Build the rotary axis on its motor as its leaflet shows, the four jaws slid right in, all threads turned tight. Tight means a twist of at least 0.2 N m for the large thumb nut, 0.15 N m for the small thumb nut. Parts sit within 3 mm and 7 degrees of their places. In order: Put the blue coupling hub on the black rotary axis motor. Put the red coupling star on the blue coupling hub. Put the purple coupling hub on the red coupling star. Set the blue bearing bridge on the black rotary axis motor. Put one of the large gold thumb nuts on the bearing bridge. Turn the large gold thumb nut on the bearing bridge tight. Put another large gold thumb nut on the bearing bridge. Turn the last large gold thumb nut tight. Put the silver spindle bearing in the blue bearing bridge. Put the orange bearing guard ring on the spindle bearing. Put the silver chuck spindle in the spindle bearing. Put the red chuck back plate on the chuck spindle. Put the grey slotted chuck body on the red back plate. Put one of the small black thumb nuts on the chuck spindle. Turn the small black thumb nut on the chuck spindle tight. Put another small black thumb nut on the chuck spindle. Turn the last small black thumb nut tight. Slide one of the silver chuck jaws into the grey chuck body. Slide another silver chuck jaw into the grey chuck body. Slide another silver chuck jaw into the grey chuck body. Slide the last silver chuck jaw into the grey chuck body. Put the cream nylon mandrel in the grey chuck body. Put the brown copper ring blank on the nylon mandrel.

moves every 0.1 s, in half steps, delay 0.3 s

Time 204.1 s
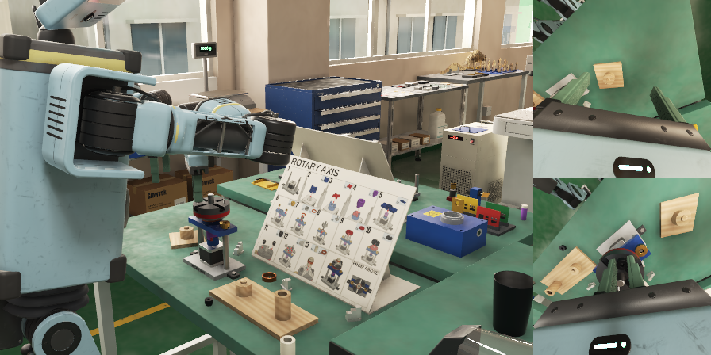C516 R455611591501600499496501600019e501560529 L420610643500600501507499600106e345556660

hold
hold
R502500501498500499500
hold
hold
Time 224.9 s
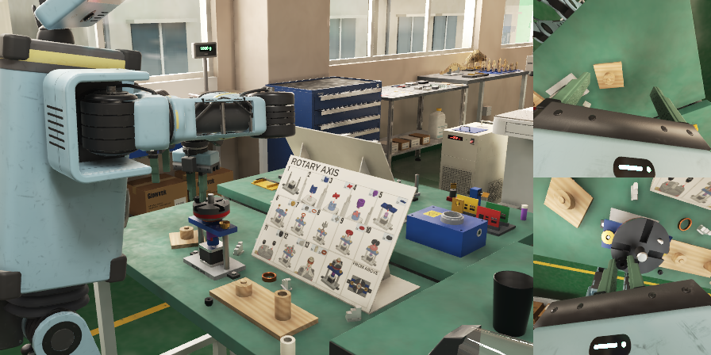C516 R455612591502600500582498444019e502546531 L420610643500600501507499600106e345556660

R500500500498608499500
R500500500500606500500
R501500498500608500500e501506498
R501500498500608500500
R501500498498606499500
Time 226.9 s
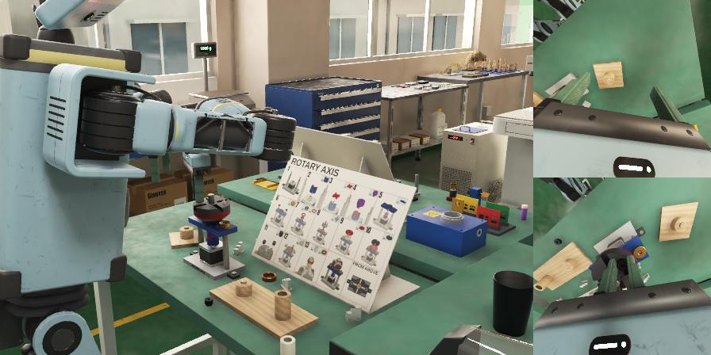C516 R455612591501600500456501590018e502557530 L420610643500600501507499600106e345556660

hold
R499500502500498500510
R499500502500498500507
R500496500
R500478500
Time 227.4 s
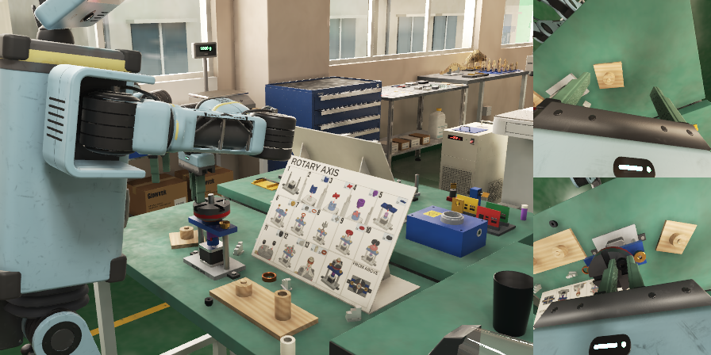C516 R455612591502600500442501581028e502556530 L420610643500600501507499600106e345556660

R501460498500494500500
R501464490501462498500
R503480480501428498500
R507494469500410500500
R511502461498406499503
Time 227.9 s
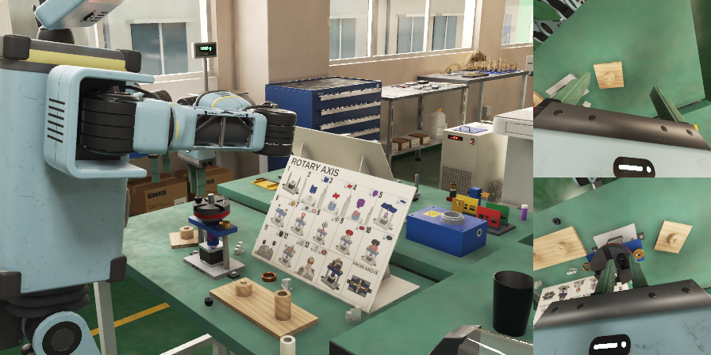C516 R455605591502600500433501574025e503553530 L420610643500600501507499600106e345556660

R511508453498406499500e522490467
R511512447500404500500e526490459
R512516441500404500500
R513520437498406499500
R514522433498406499500
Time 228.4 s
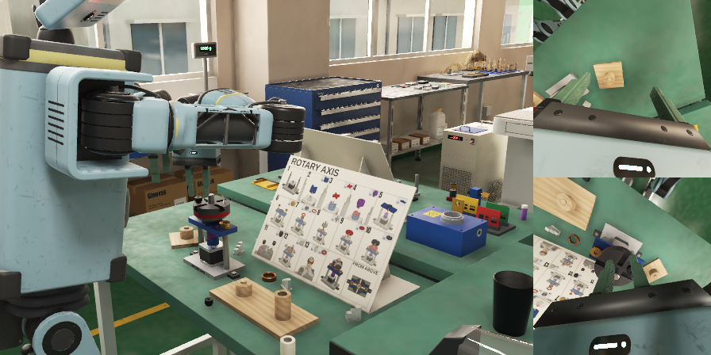C516 R457606581502600500400502506028e507551524 L420610643500600501507499600106e345556660

R515528431498404499504
R515530431500404500500e519498439
R515532431500406500500e517496438
R514534433498406499500e514498442
R512540435498404499500e511504445
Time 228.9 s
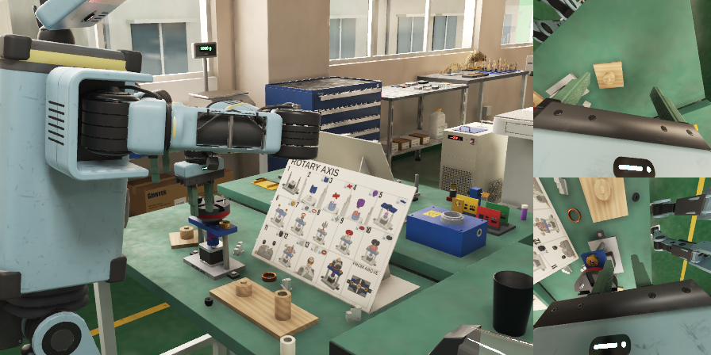C516 R462613562502600500439501421032e514551506 L420610643500600501507499600106e345556660

R512540441500404500500e508502448
R511542447499406502503
R510542455500406500500
R509548461500410500500
R506570471498438499500
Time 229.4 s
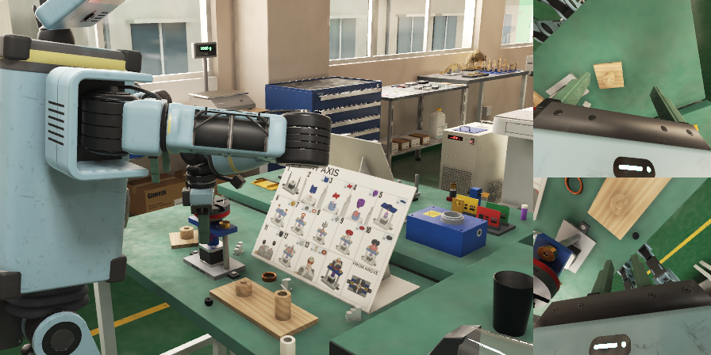C516 R465622547502600500514500401032e517551494 L420610643500600501507499600106e345556660

R503590480500470500500
R501590490500490500500
R501574496e491536510
R500548500
R499526502
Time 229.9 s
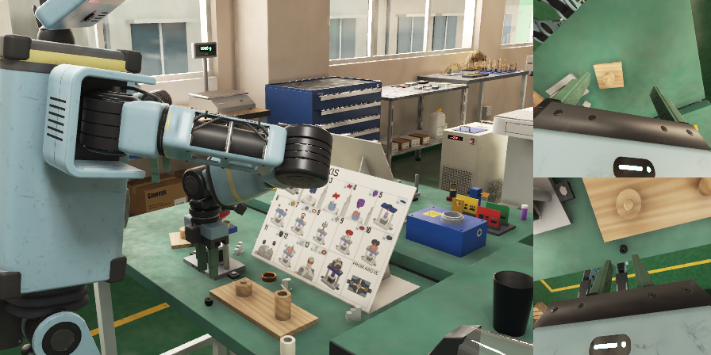C516 R467643538502600499565498424035e516560487 L420610643500600501507499600106e345556660

hold
hold
hold
hold
hold
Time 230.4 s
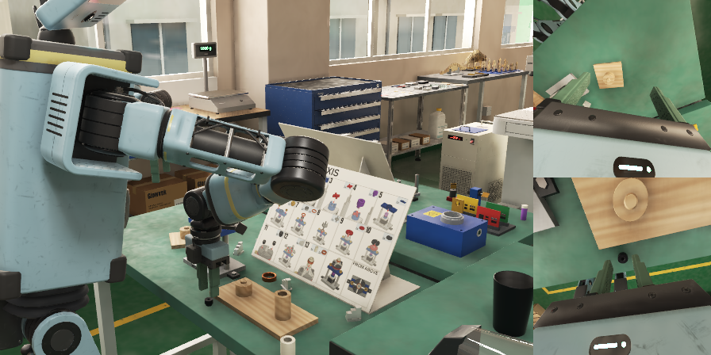C516 R467650538502600499565498424035e515563488 L420610643500600501507499600106e345556660

R501510498
R501518498
R499526498
R500528500
R500522500
R500512500
hold
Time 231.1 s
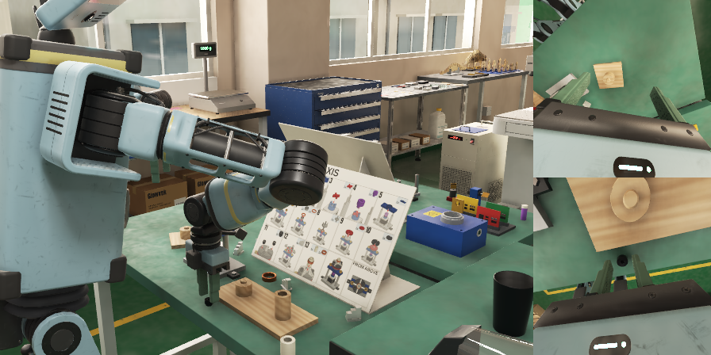C516 R467655538502600499565498424035e514566489 L420610643500600501507499600106e345556660

R500502500
R500500500500500500465
R500500500
hold
hold
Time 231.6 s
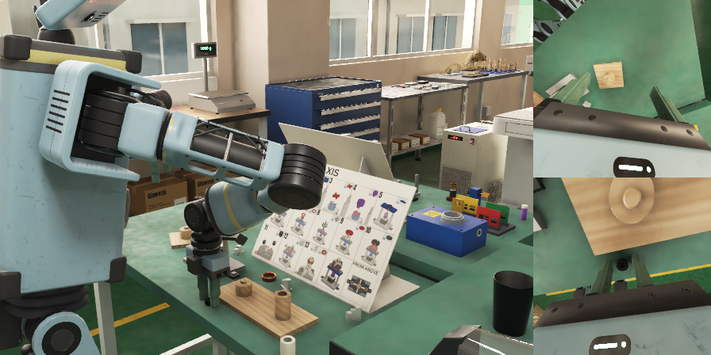C516 R467657538502600499565498424026e514567489 L420610643500600501507499600106e345556660

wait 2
R502476501
R501448502
R501412502500498500500
R500388506500494500500
R503384528498472499500
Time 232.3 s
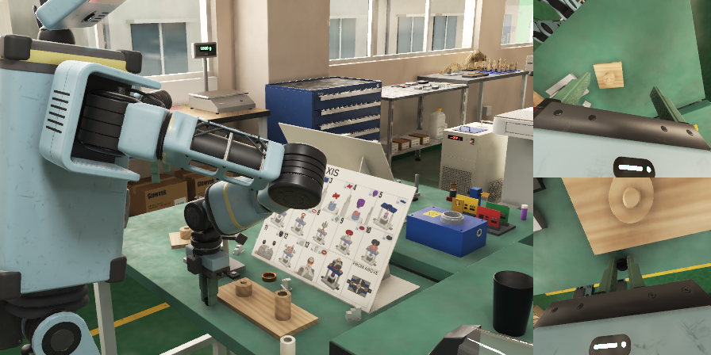C516 R467653538502600500565498424019e515564488 L420610643500600501507499600106e345556660

R505392555498448499500
R508404583498440499500
R510416598500444500500
R510428607500446500500
R511436611500446500500
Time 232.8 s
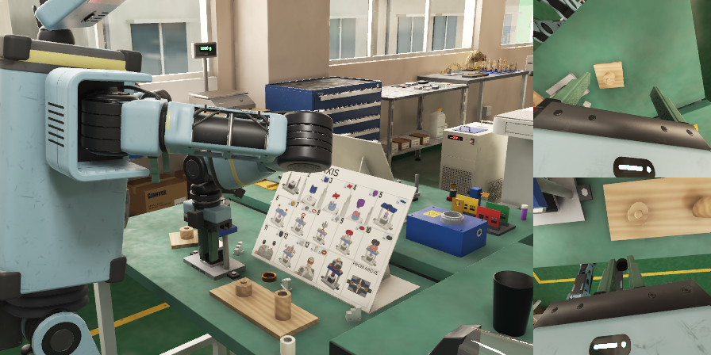C516 R468625546502600500582498443019e517545495 L420610643500600501507499600106e346556660

R512444615500444500500e472462577
R512452615500442500500e469472574
R510468598502444501500e472486565
R506488574502452501500e478500550
R507502543502470501500
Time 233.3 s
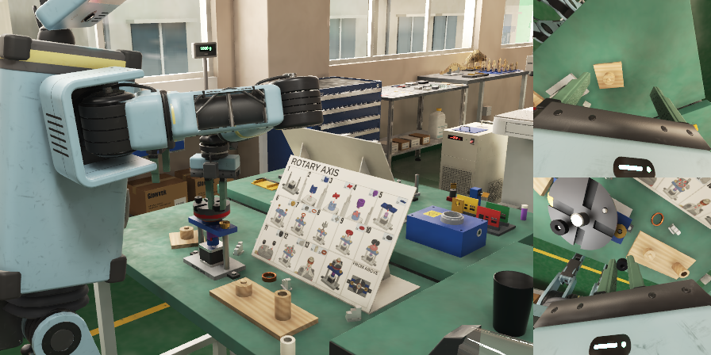C516 R471607576502600499600498491019e511534516 L420610643500600501507499600106e345556660

R505506520
hold
hold
R500500500
hold
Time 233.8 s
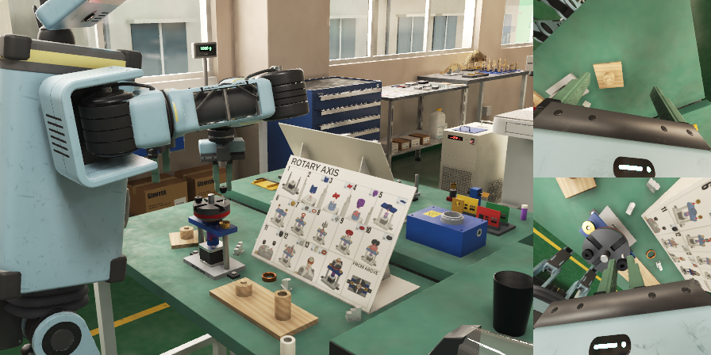C516 R472605590502600500598499519019e508535523 L420610643500600501507499600106e345556660

hold
R500502500
R500506500
R501508498500502500500
R501510498500504500500
R501510498500504500500
R501510498500504500500
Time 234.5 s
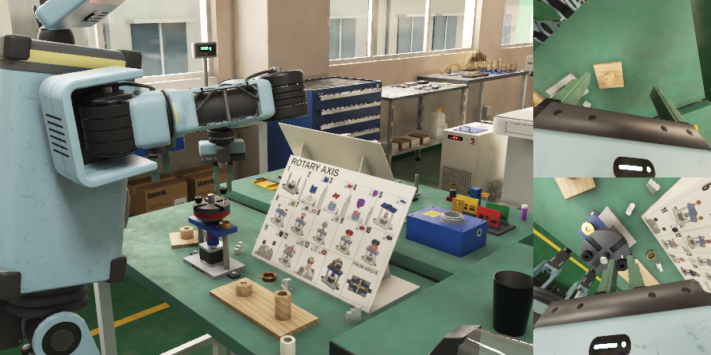C516 R472606590502600500598498519019e508536523 L420610643500600501507499600106e345556660

R501508498
R502510499500502500500
R502510499500504500500
R501510498
R500508500
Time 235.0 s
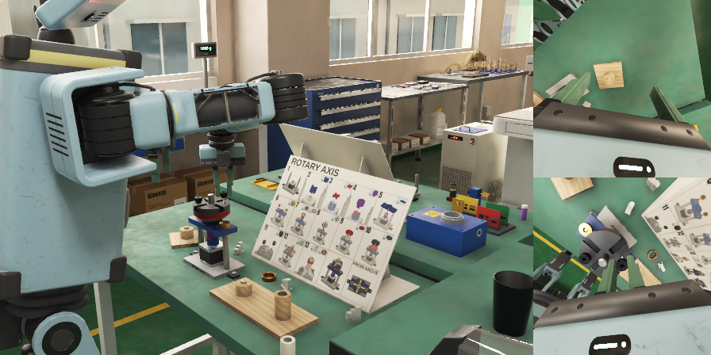C516 R472608589502600500599498516019e508537523 L420610643500600501507499600106e345556660

R500508500
R500508500
R500508500
R500510500
hold
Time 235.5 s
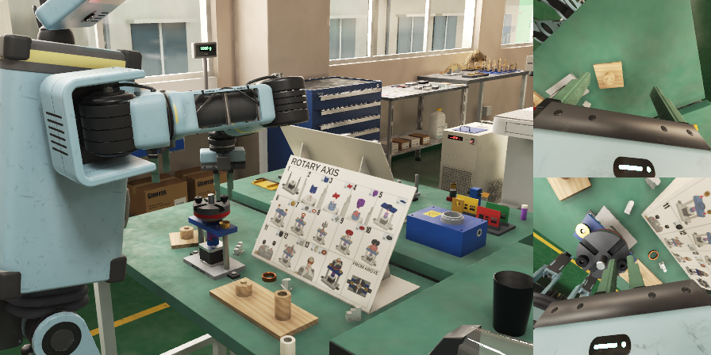C516 R472611589501600500599499514019e508538523 L420610643500600501507499600106e345556660

R500500500
hold
hold
hold
hold
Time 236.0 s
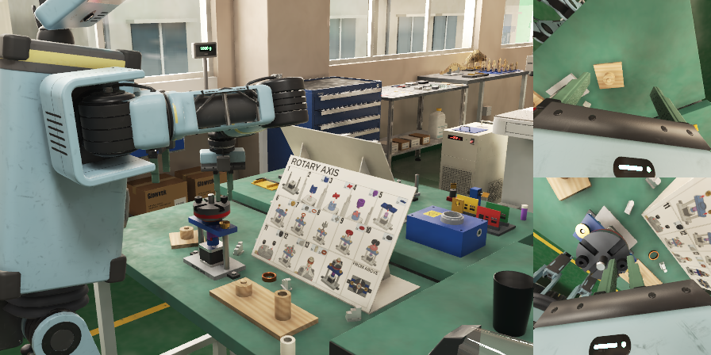C516 R472611589502600500599498514019e508538523 L420610643500600501507499600106e346556660

hold
R500500500500544500500
R502500501500588500500
R502500501500606500500e500500500
R500500500500606500500
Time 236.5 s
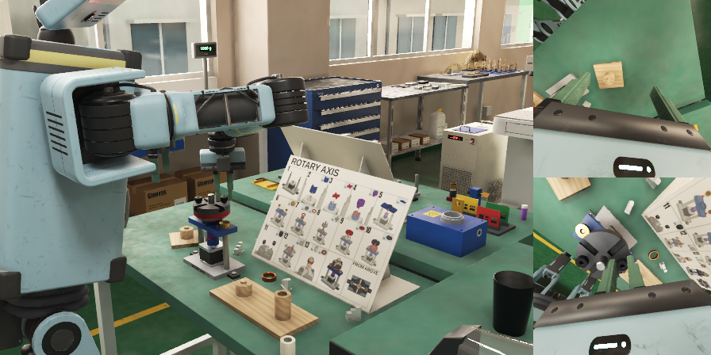C516 R472611589502600500600498502019e508539523 L420610643500600501507499600106e345556660

R500500500500606500500
R500500500500608500500e500498500
R500500500500608500500
R500500500500608500500
R499500502500608500500e500500500
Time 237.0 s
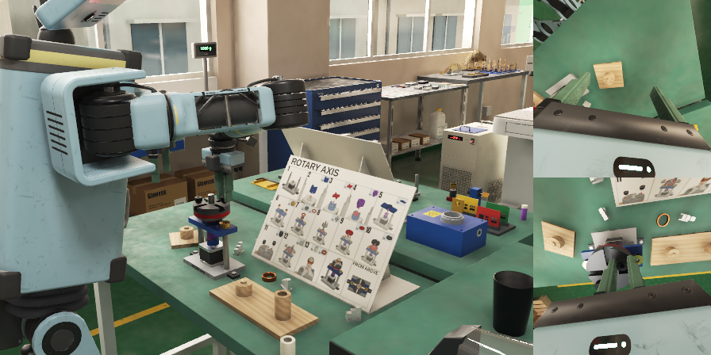C516 R473611589502600500557499418019e508539523 L420610643500600501507499600106e345556660

R499500502500606500500
R498500501500606500500
R498500499499608502500e500500500
R498500501499608502500
R498500501500608500500
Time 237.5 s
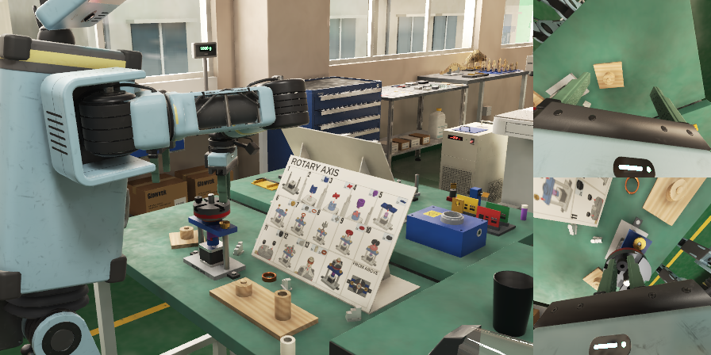C516 R473611589502600499462500407019e508540523 L420610643500600501507499600106e345556660

R499500502500608500500e500500500
R499500502500608500500
R499500502500608500500
R499500502500606500500e500500500
R500500500500606500500
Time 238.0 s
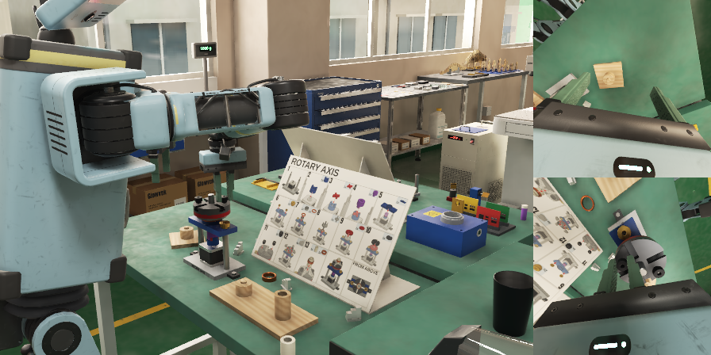C516 R473611589502600499404502472019e508539523 L420610643500600501507499600106e345556660

R500500500500608500500
R500500500500608500500e500500500
R500500500500608500500
R500500500500608500500
R502500501500608500500e500502500
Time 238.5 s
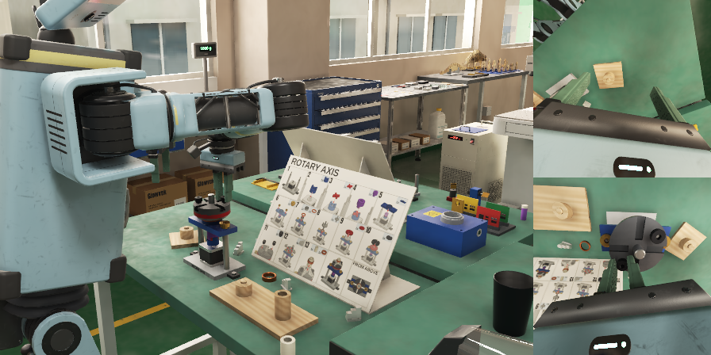C516 R472611589502600500431502572019e508540523 L420610643500600501507499600106e345556660

R502500501500608500500
R502500501500608500500
R502500499500606500500e501500498
R502500499500600500500
R501500498500564500500
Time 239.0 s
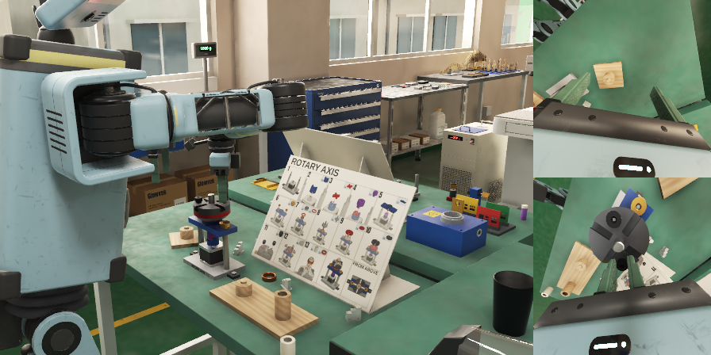C516 R472611589502600500523500597019e508541523 L420610643500600501507499600106e345556660

hold
R501500498
R501500498500500500500
hold
hold
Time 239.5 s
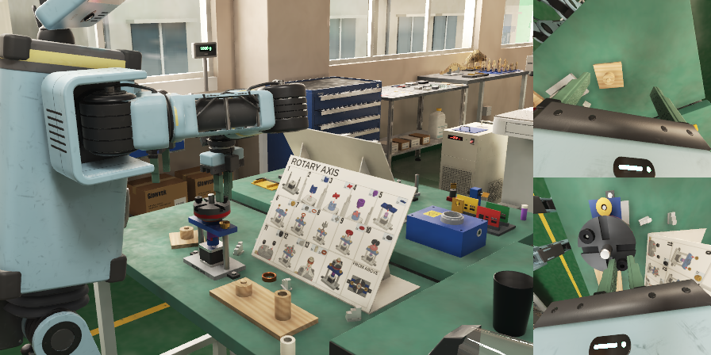C516 R472611589502600500566499575019e508541523 L420610643500600501507499600106e345556660

R501500498500498500510
R501500498500498500506
hold
hold
R500500500500492500500
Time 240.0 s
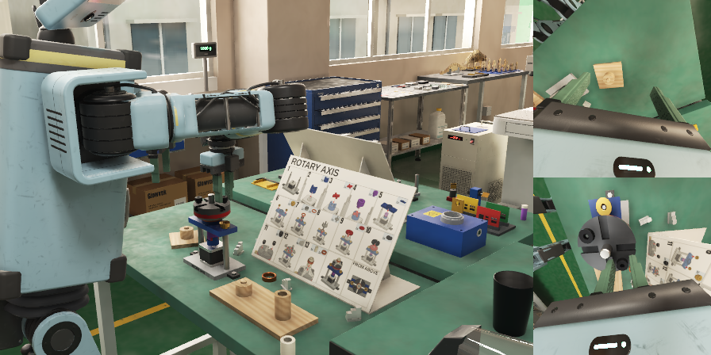C516 R472611589502600500566499575029e508541523 L420610643500600501507499600106e345556660

R500500500500454500500
R500500500500414500500e499494502
R500500500500392500500
R500500500500388500500
R500500500500388500500e500496500
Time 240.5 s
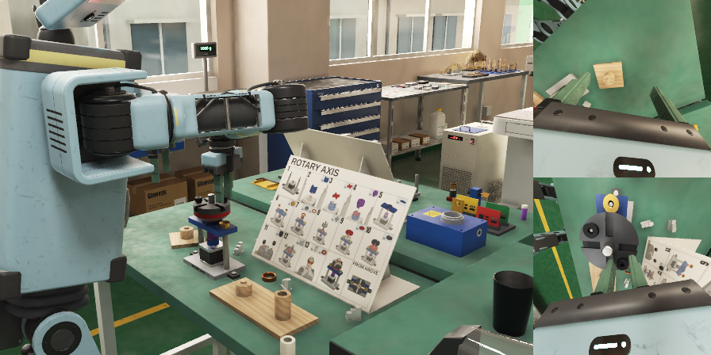C516 R472611589502600500547499588025e508541523 L420610643500600501507499600106e345556660

R502500501500388500500
R500500500500388500500
R500502500500390500500e500496500
R500500500500390500500
R500498500500388500500
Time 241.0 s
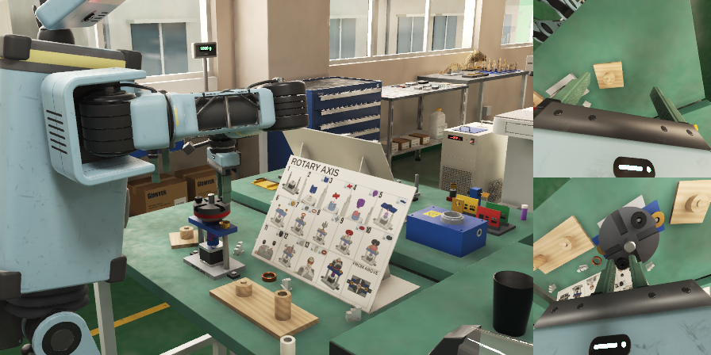C516 R472611589502600500440501580025e508541523 L420610643500600501507499600106e345556660

R500500500500388500500e500498500
R500500500500388500500
R500500500500388500500
R500502500500388500500e500496500
R500500500500388500500
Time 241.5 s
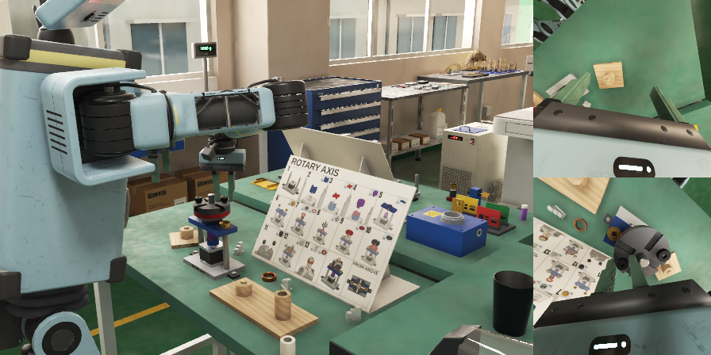C516 R473611589502600500400502500025e508540523 L420610643500600501507499600106e345556660

R500498500500388500500
R500500500500390500500e500498500
R500500500502390501500
R500500500502388501500
R500500500500388500500e499496502
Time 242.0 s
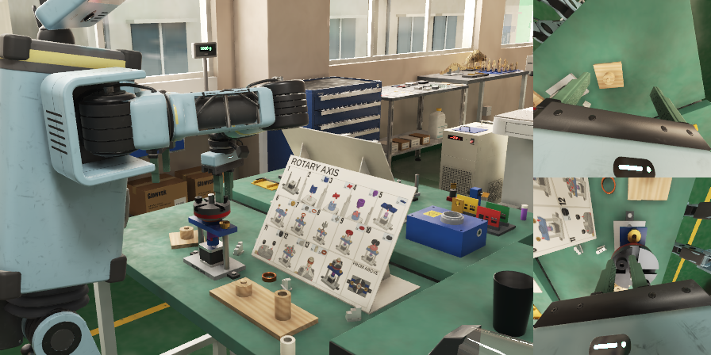C516 R472611589501600499458500409025e508539523 L420610643500600501507499600106e345556660

R500500500500388500500
R500500500500388500500
R500500500500388500500e500496500
R500500500502388501500
R500500500502388501500
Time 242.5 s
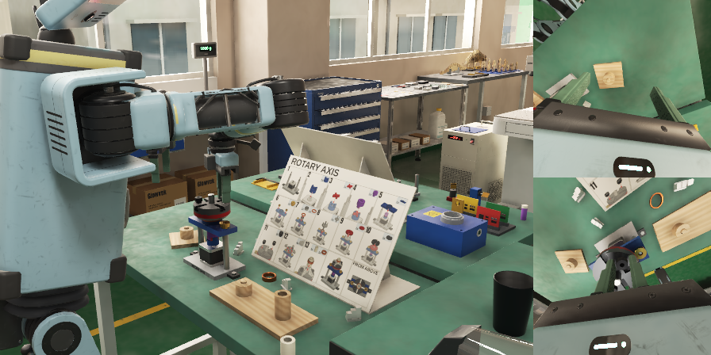C516 R472611589501600499557499418025e508540523 L420610643500600501507499600106e345556660

R500500500500390500500e500498500
R500500500500390500500
R500500500500396500500
R500500500500434500500e500496500
R500500500502476501500
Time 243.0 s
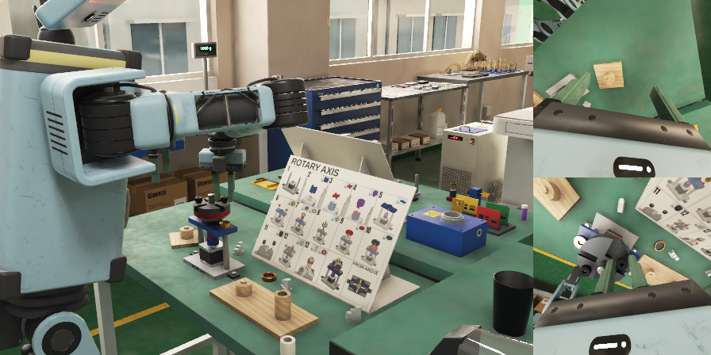C516 R472611589501600499600499507025e508539523 L420610643500600501507499600106e345556660

hold
R500500500500500500487
hold
hold
hold
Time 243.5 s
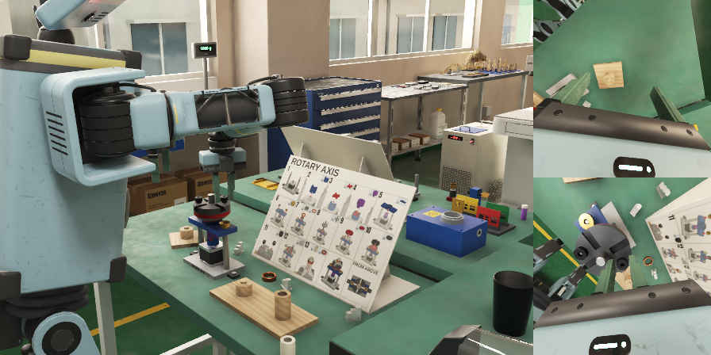C516 R473611589501600500593499536019e508539523 L420610643500600501507499600106e345556660

R500500500500500500493
R500500500500500500504
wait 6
R500500500500546500500
R500500500500592500500
R500500500500610500500e499498502
R500500500500612500500
R500500500498612499500
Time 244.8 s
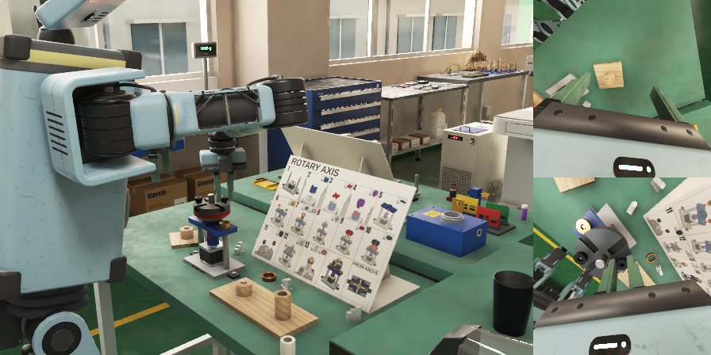C516 R472611589501600500599499514018e508539523 L420610643500600501507499600106e345556660

R500500500500612500500e498500501
R500500500500612500500
R500500500500612500500
R500500500500612500500e499500502
R500500500500612500500
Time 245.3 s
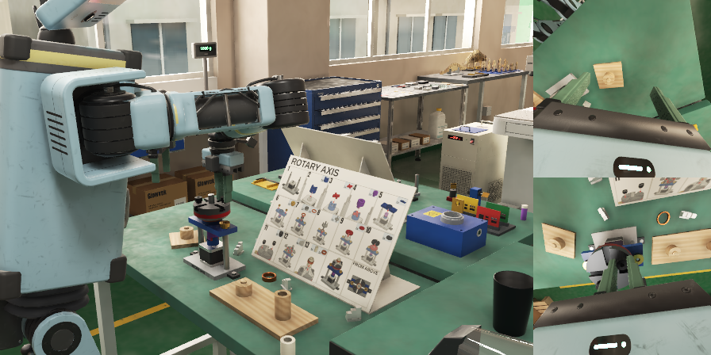C516 R472611589502600500563499422018e508539523 L420610643500600501507499600106e345556660

R500500500498612499500
R500500500500612500500e500500500
R500500500500612500500
R500500500499612502500
R500500500499612502500e500500500
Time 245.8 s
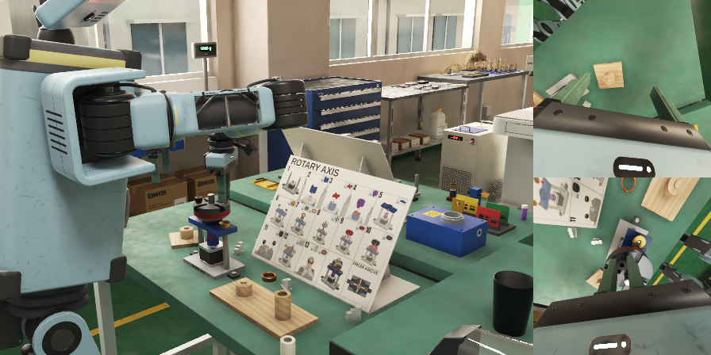C516 R472611589502600499465500406018e508540523 L420610643500600501507499600106e345556660

R500500500500612500500
R500500500500612500500
R500500500500612500500e500500500
R500500500500612500500
R500500500499612502500
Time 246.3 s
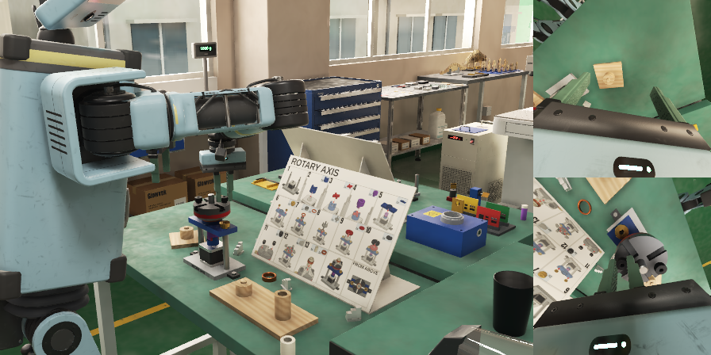C516 R472611589502600500402502483018e508540523 L420610643500600501507499600106e345556660

R500500500499612502500e501500498
R500500500500612500500
R500500500500612500500
R500500500500612500500
R500500500500610500500e500498500
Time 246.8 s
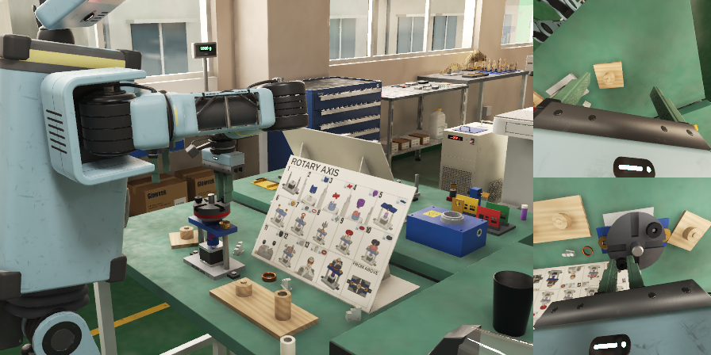C516 R473611589502600500443501582018e508540523 L420610643500600501507499600106e345556660

R500500500500610500500
R500500500500612500500
R500500500500606500500e500502500
R500500500500566500500
R500500500500524500500
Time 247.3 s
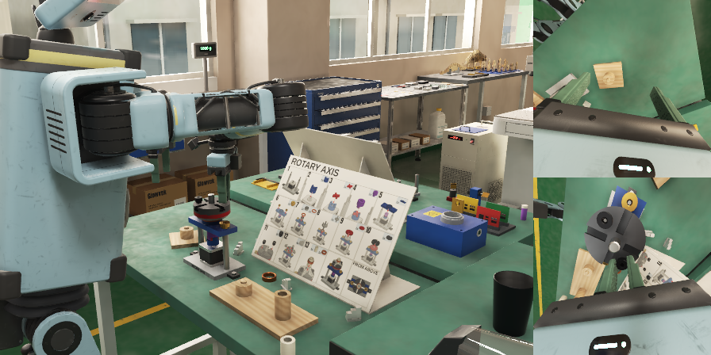C516 R473611589502600500542500591018e508541522 L420610643500600501507499600106e345556660

hold
hold
R500500500500500500510
R500500500500500500507
hold
hold
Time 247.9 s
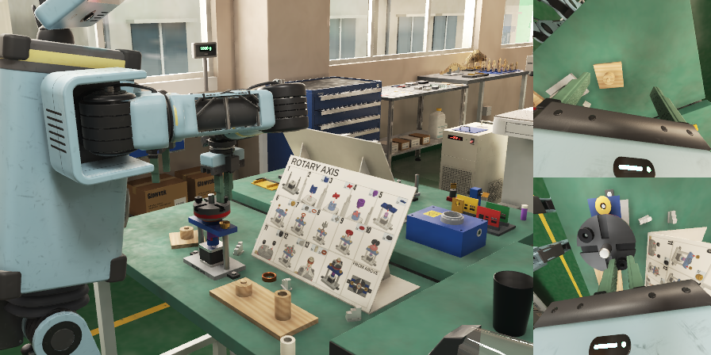C516 R473611589502600500566499575018e508541522 L420610643500600501507499600106e345556660

R500500500500492500500
R500500500500454500500
R500500500500412500500
R500500500500392500500e499494502
R500500500500390500500
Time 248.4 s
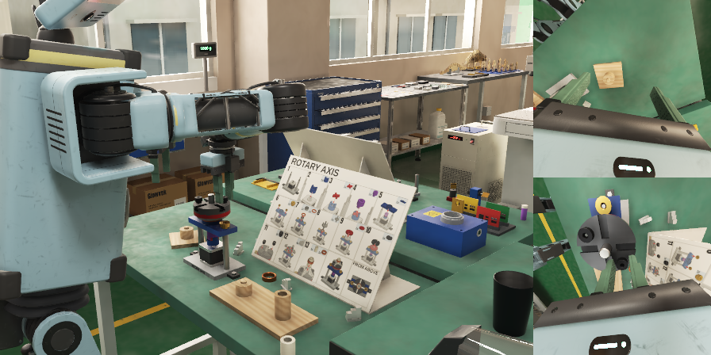C516 R472611589502600500562499579025e508541522 L420610643500600501507499600106e345556660

R500500500500388500500
R500500500500388500500e499496502
R500500500500388500500
R499498502500390500500
R500500500500390500500e499498502
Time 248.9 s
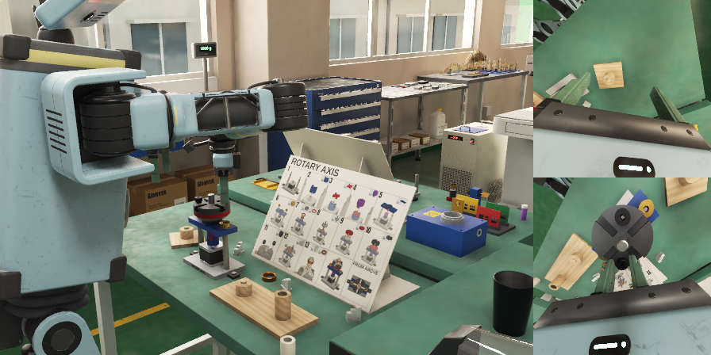C516 R472611589502600500468501595025e508540523 L420610643500600501507499600106e345556660

R500500500500388500500
R498500499500388500500
R500500500500388500500e499496502
R500500500500388500500
R500500500500388500500
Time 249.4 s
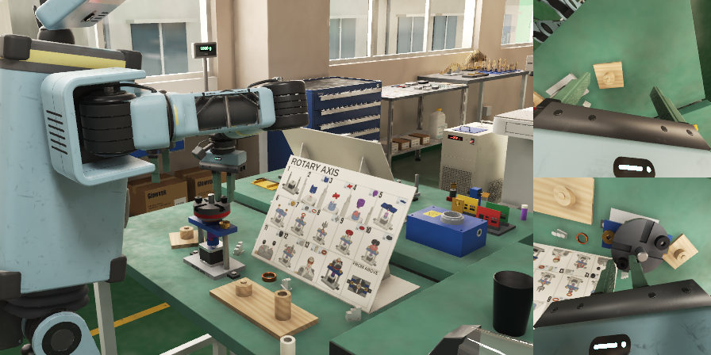C516 R472611589502600500402502521025e508540523 L420610643500600501507499600106e345556660

R500500500500388500500e498496499
R500500500500390500500
R500500500500390500500
R500504500500388500500e502500501
R502500501502388501500
